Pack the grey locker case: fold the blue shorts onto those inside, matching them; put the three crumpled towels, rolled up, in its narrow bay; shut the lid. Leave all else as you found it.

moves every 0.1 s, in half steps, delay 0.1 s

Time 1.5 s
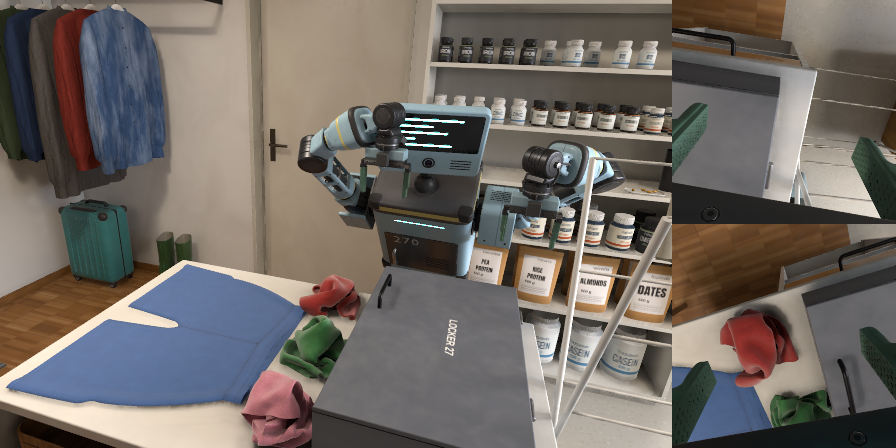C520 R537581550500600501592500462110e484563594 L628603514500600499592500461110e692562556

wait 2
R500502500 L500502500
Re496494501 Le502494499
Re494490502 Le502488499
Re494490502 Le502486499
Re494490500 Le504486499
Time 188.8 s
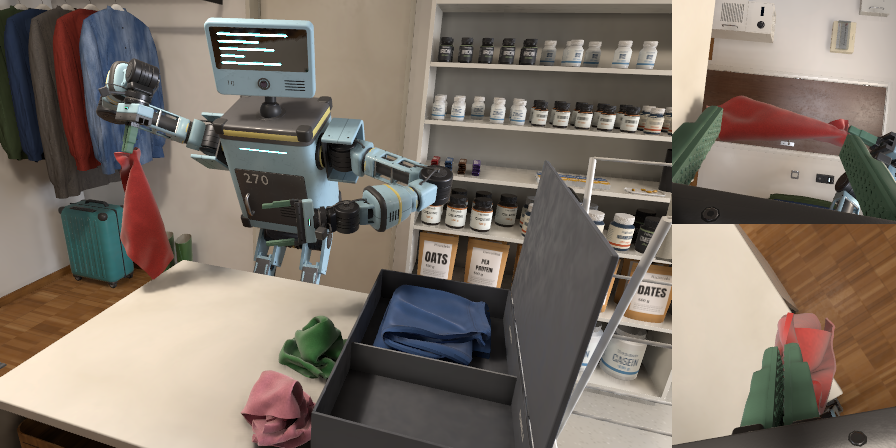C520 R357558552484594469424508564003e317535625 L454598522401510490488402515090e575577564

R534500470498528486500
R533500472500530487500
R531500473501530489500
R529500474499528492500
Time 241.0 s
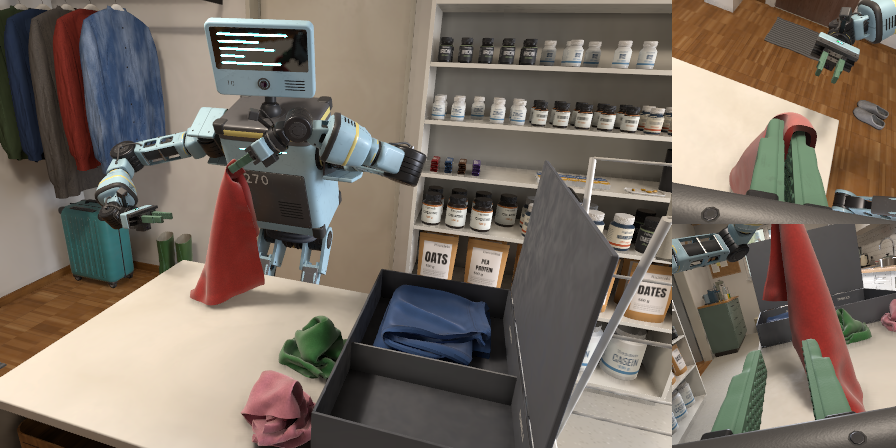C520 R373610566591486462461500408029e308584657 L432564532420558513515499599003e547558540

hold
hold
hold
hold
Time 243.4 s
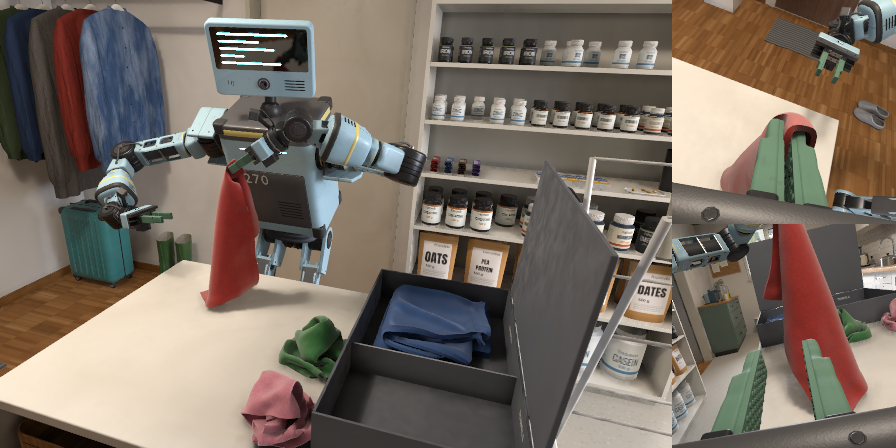C520 R373610566591486462461500408029e308584657 L432564532420558513515499599003e547558540

hold
hold
hold
hold
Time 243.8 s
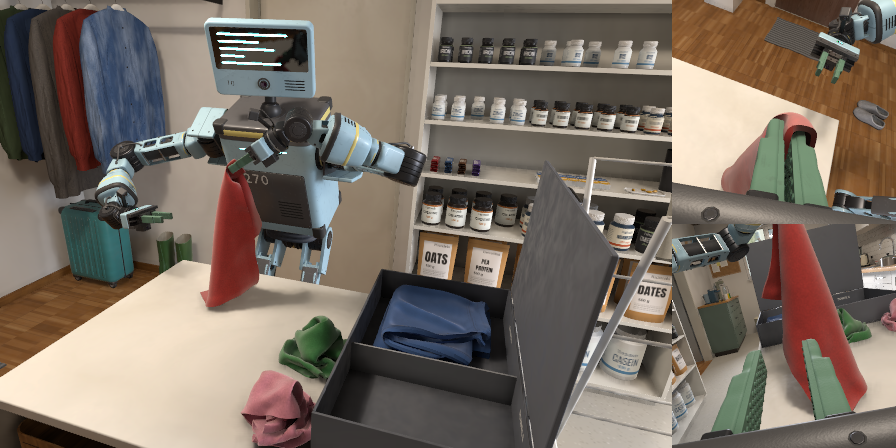C520 R373610566591486462461500408029e308584657 L432564532420558513515499599003e547558540

hold
hold
hold
hold
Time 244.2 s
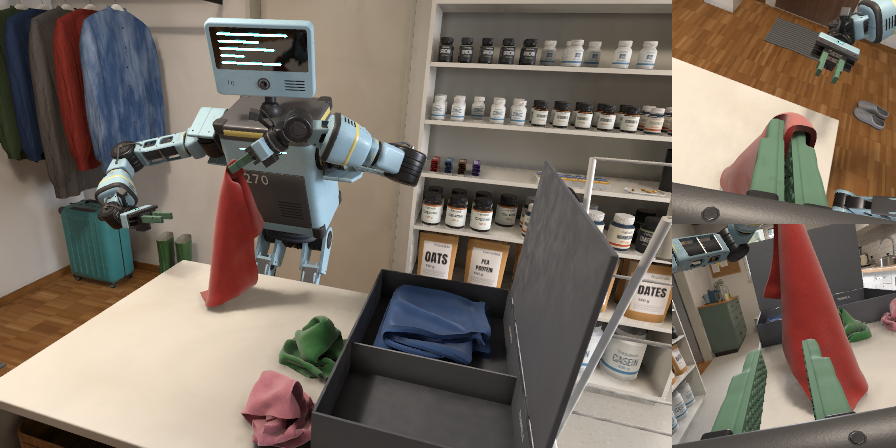C520 R373610566591486462461500408029e308584657 L432564532420558513515499599003e547558540

hold
hold
hold
hold
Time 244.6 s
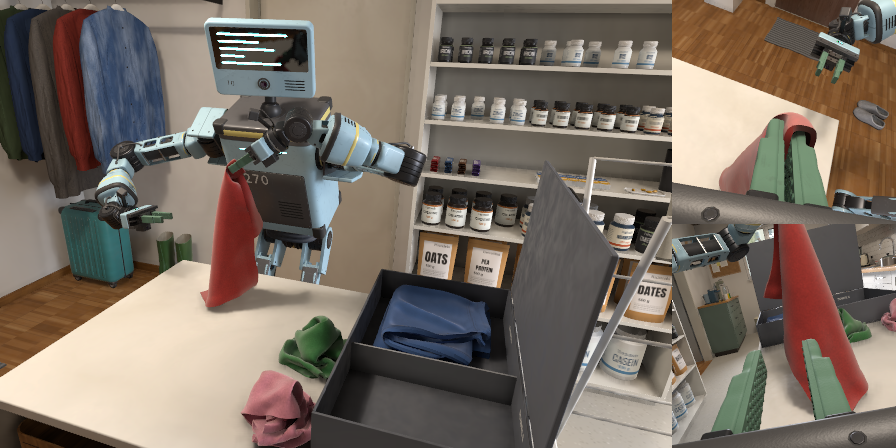C520 R373610566591486462461500408029e308584657 L432564532420558513515499599003e547558540

hold
hold
hold
hold
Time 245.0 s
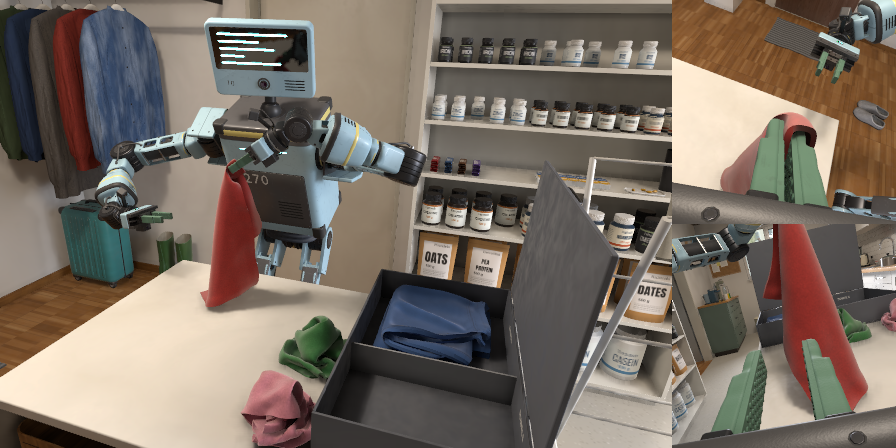C520 R373610566591486462461500408029e308584657 L432564532420558513515499599003e547558540

hold
hold
R501496496499498498500 L497496499502490499500
R501492491499498496503 L497492499504480499500
R501492489498498494500e501502483 L497492499503476497500
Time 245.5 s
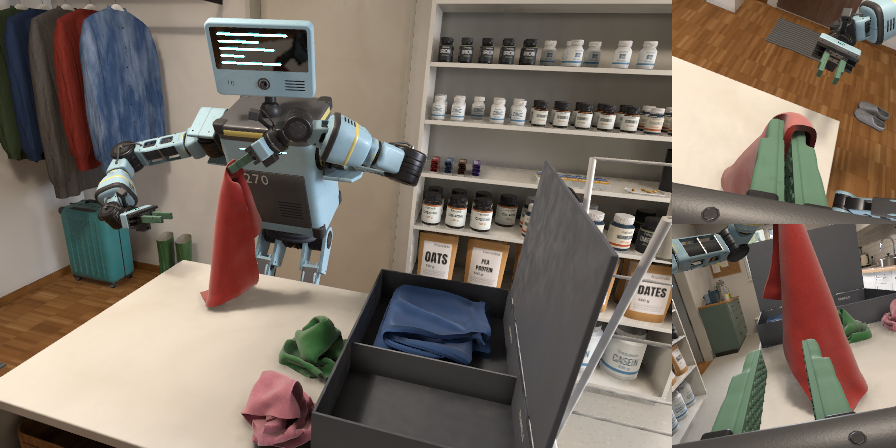C520 R373610566591486462462500408029e308585656 L432564532419558511512498599003e548558540

R501492489498496494500 L497492499501474497500
R500490487499496496500 L497490499501472497500
R500492487499496496500 L499490496503470497500
R502490487496496495500 L499490498503468495500
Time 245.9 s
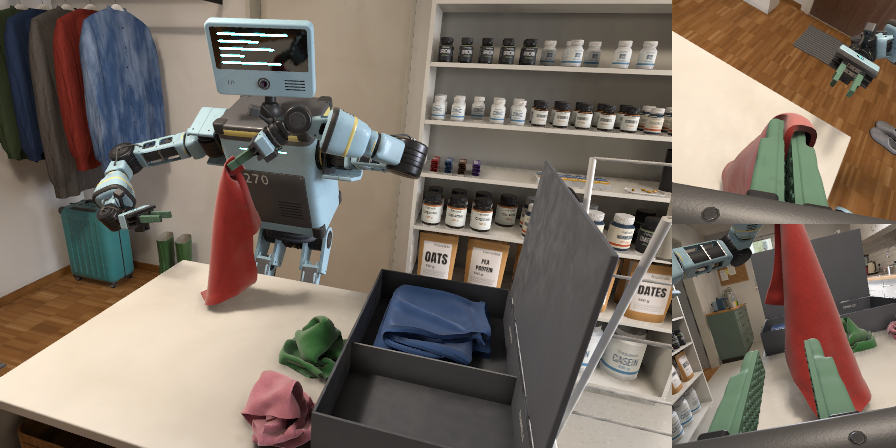C520 R374608564592482465464501407032e309586653 L431562532420560496493497600003e549553542

R502490487498496494500 L497490499503468495500e492464502
R502490487498496494500 L497490499503468495500e487458504
R499490485498496494500 L499490498503466495500
R499488485498496494500 L499488498503464495500
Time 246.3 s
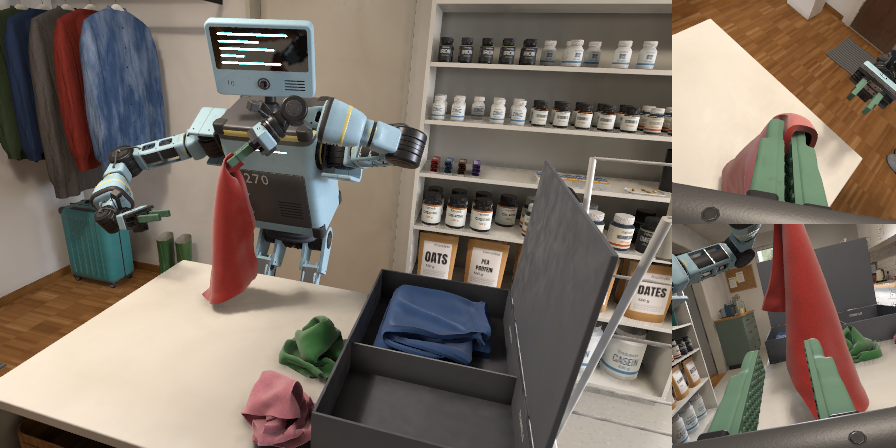C520 R374606561592478468467500406032e309587649 L431560531425563479469496595003e547545542

R501490485498496494500 L499490498503464495500
R501488485498496494500 L499488498503464495500
R501490485498496494500 L501488497501464496500
R499488485498496494500 L502488499501464496500
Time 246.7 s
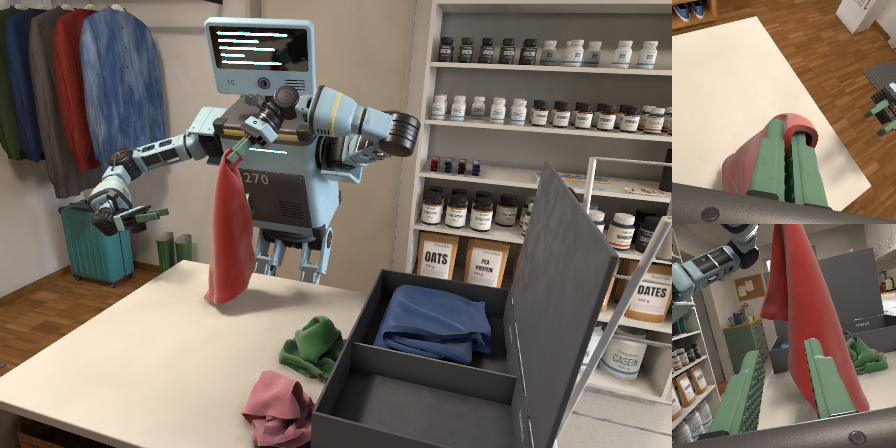C520 R374604557592473471470500404032e310589645 L431557531435565461445496583003e541537542

R501488485498496494503 L502490499503464495500
R500490487498496494500 L500490500503466497500
R502492487498496494500 L501490502503468497500e465462507
R500492487498498494500 L503488501503468495500e464458512
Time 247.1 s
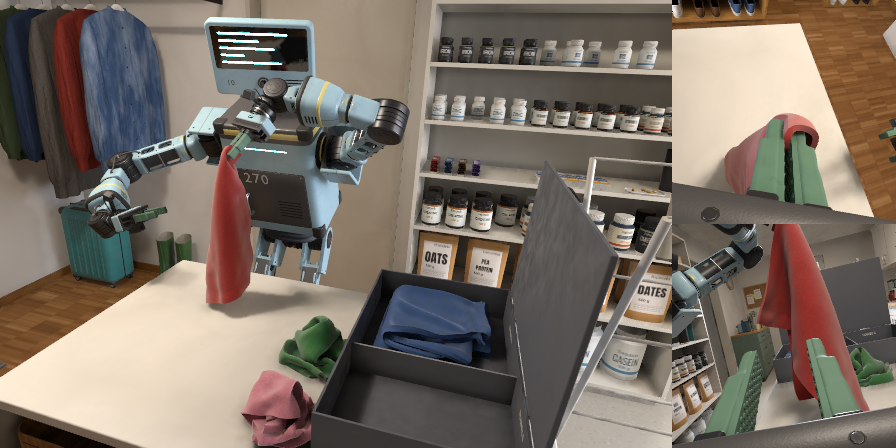C520 R374601554592469475474500404035e311591640 L431554531449568446425496566003e533529543

R501490489499496496500 L502488499501470496500
R500490487499496496500 L503490501501472496500
R500492487499498496500 L503492501501472497500
R501492489499498496500 L503492501503472497500
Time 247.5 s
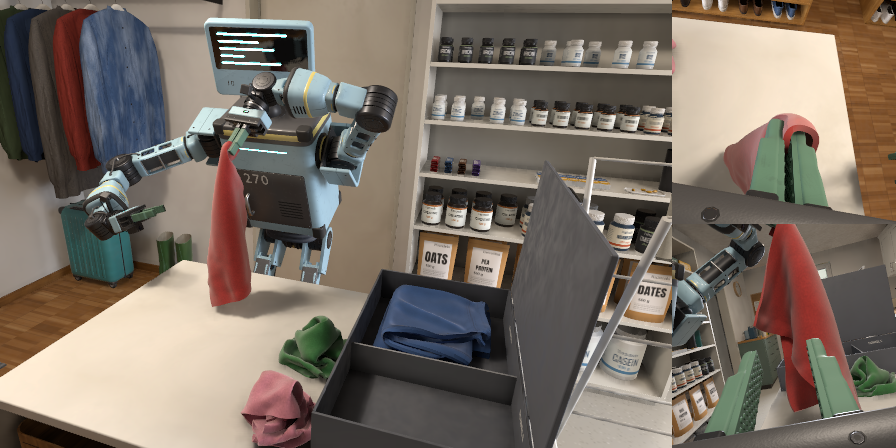C520 R374599552591465478476500403035e312593637 L431552531464569437412498548003e525521545

R501492491499496496500 L503492501503476495500
R500494494 L501494502501486497500
R501498496501500497500 L500498500500494500500
R502500499
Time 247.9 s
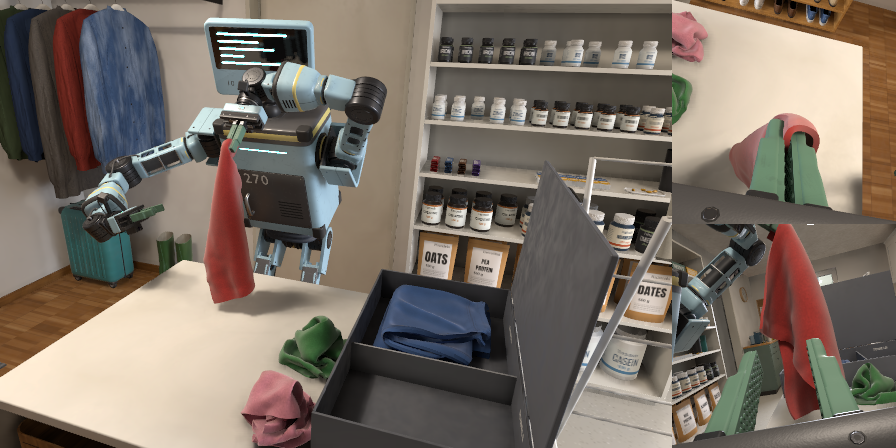C520 R374598550591463480478499402035e313593634 L432550531477571434406499533003e519517547

hold
hold
hold
hold
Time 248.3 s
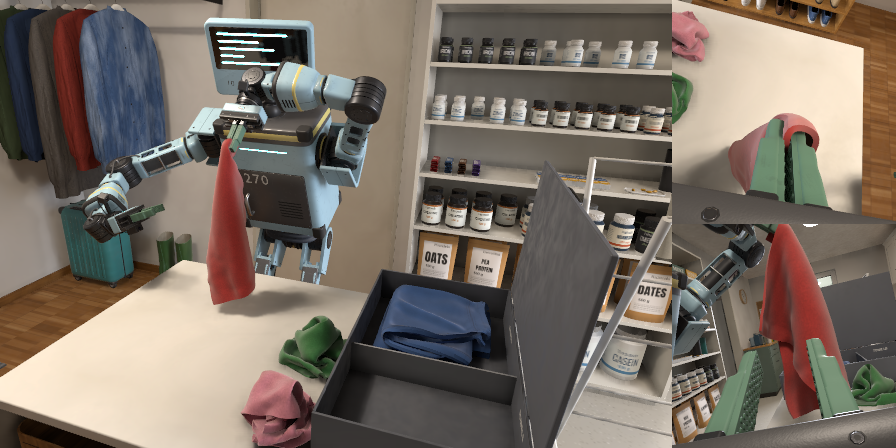C520 R375598550590462480478500402035e314594634 L432550531477571433405499532003e519517547

hold
hold
hold
hold
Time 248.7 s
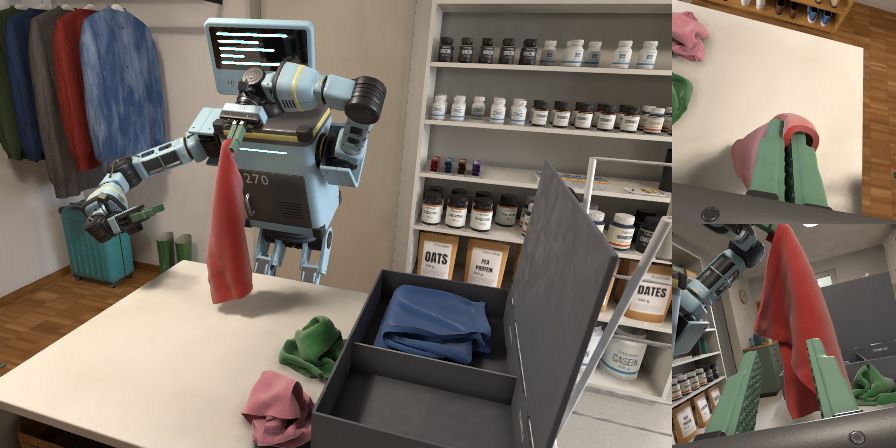C520 R375598550590462480478500402035e314594634 L432550531477571433405499532003e519517547

hold
hold
hold
hold
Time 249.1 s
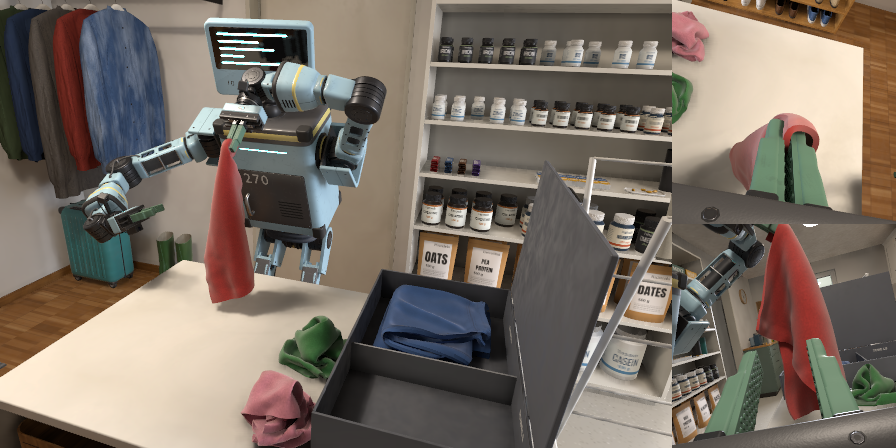C520 R375598550590462480478500402035e314594634 L432550531477571433405499532003e519517547

hold
hold
hold
hold
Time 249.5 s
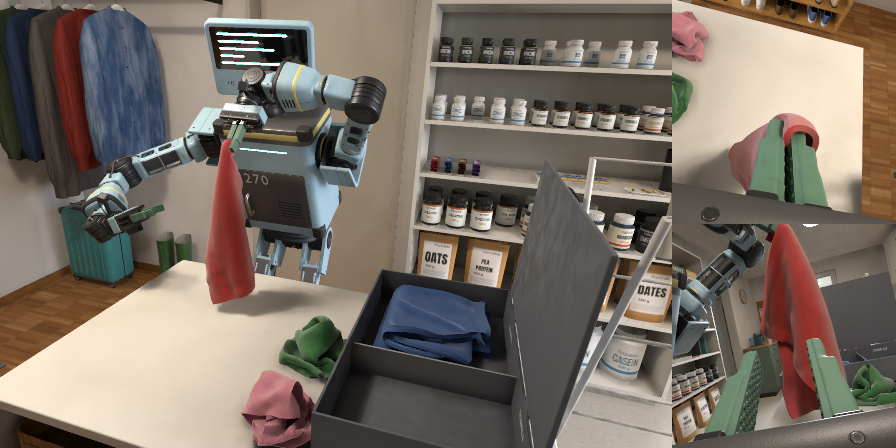C520 R375598550590462480478500402035e314594634 L432550531477571433405499532003e519517547

hold
hold
hold
hold
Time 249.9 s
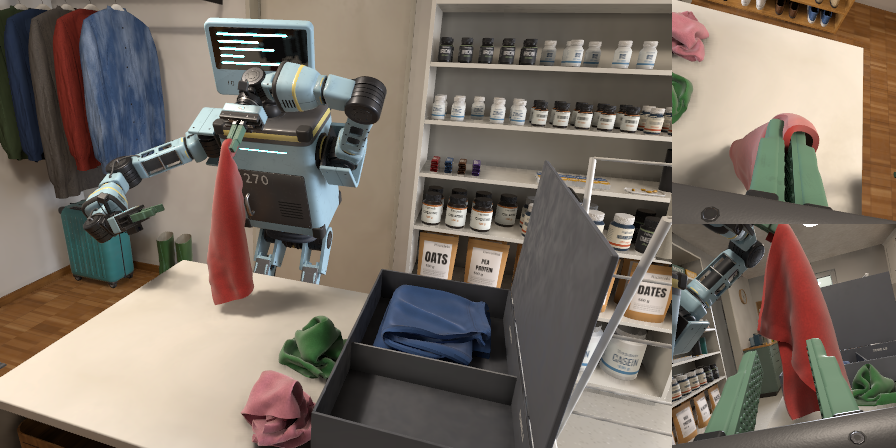C520 R375598550590462480478500402035e314594634 L432550531477571433405499532003e519517547

hold
hold
hold
hold
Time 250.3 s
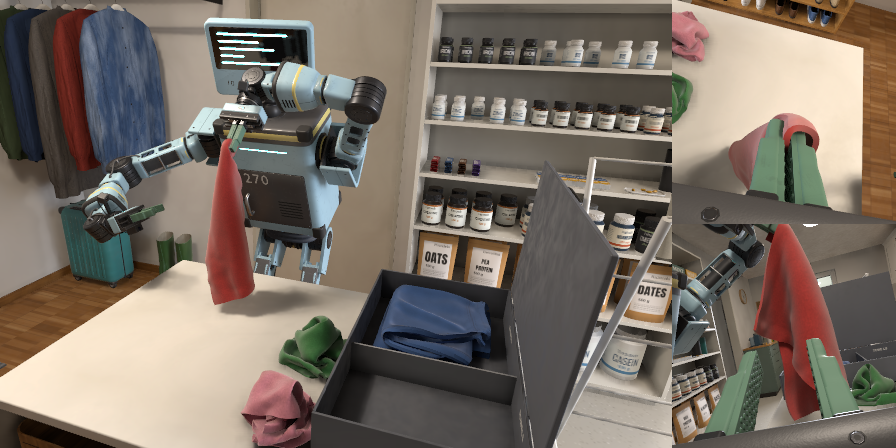C520 R375598550590462480478500402035e314594634 L432550531477571433405499532003e519517547

hold
hold
hold
hold
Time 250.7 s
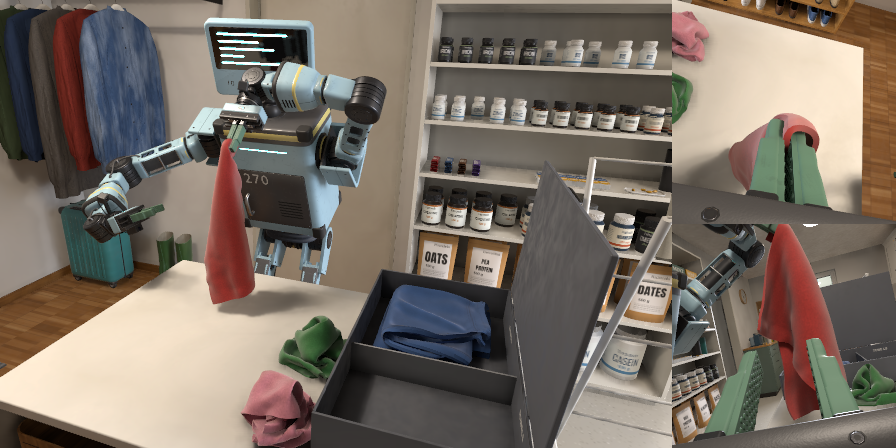C520 R375598550590462480478500402035e314594634 L432550531477571433405499532003e519517547

hold
hold
hold
hold
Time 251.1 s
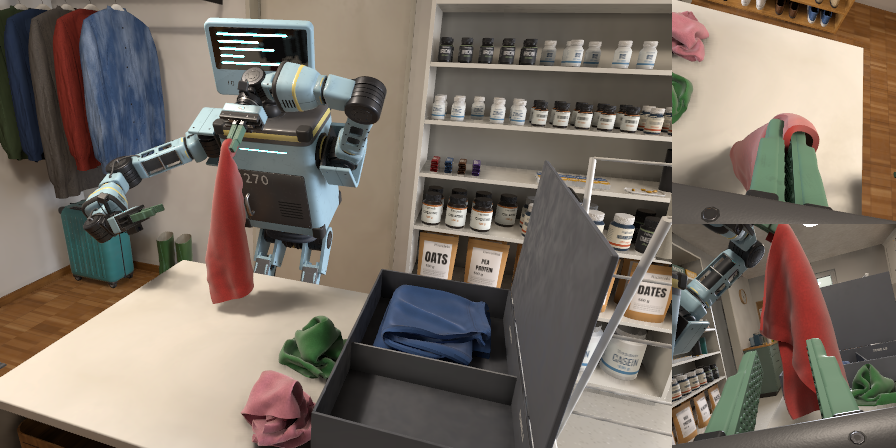C520 R375598550590462480478500402035e314594634 L432550531477571433405499532003e519517547

hold
hold
hold
hold
